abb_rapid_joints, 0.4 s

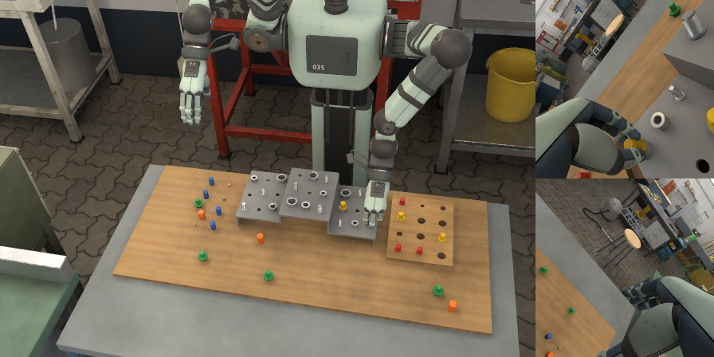R joints 169 -15 -32 103 -39 -31 9, 505 -252 1252, 0 0 -100, 100 0 0, 81, tips 13 -10 103, 18 89 104, 3 90 105, -11 90 102. L joints 124 20 29 119 32 29 -5, 497 161 920, 1 -1 -100, -100 0 -1, 7, tips 12 -28 105, 20 -46 105, 5 -48 105, -8 -35 49. Torso joints 772. Base. Camera 1514 213 2103, -67 -21 -71, -23 97 -7
T_ROB_R: MoveAbsJ [168.8,-14.8,-31.7,102.5,-38.7,-30.8,9.4], vmax, fine, tool0;
T_ROB_R: g_MoveTo 80.6;
T_ROB_R: Set_thumb [12.5,-10.3,103.3];
T_ROB_R: Set_index [17.8,89.0,104.3];
T_ROB_R: Set_middle [3.3,89.6,105.3];
T_ROB_R: Set_ring [-10.6,89.9,102.2];
T_ROB_L: MoveAbsJ [124.1,20.5,29.0,119.1,31.6,28.6,-5.3], vmax, fine, tool0;
T_ROB_L: g_MoveTo 6.6;
T_ROB_L: Set_thumb [12.5,-27.7,105.1];
T_ROB_L: Set_index [20.3,-46.1,104.7];
T_ROB_L: Set_middle [5.0,-47.5,104.7];
T_ROB_L: Set_ring [-8.5,-34.8,49.4];
Set_torso [772.2];
Set_base [0.0,0.0,0.0];

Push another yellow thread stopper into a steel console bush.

T_ROB_R: MoveAbsJ [169.2,-15.0,-31.8,103.0,-38.8,-30.7,9.3], vmax, fine, tool0;
T_ROB_L: MoveAbsJ [126.1,20.7,29.3,120.3,32.5,27.3,-4.6], vmax, fine, tool0;
T_ROB_L: g_MoveTo 12.8;
T_ROB_L: Set_thumb [12.6,-24.2,105.1];
T_ROB_L: Set_index [20.5,-50.8,105.0];
T_ROB_L: Set_middle [5.0,-51.7,104.7];
T_ROB_L: Set_ring [-8.4,-34.9,49.4];
Set_base [-0.1,0.0,0.0];
